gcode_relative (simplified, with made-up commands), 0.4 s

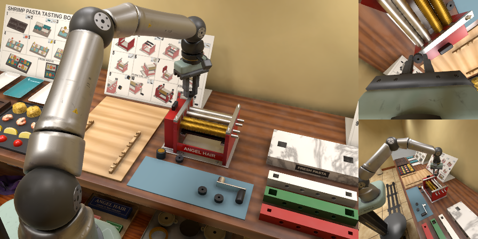R 679 -61 160, 0 0 -100, -81 59 0, 25. Base. Camera -286 -372 777, 76 28 -59, 35 -94 2

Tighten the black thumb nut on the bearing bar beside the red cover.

G91 G1 X0.0 Y-0.5 Z0.1 A0.1 B0.0 C-8.7 S40.0
